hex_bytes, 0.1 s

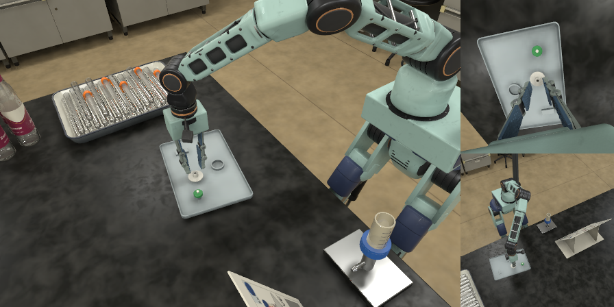R -137 702 703, 0 100 0, -91 0 -41, 30. Base. Camera 763, -4 69 72, 100 5 0

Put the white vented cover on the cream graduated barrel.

806805822800800800C7C800800800
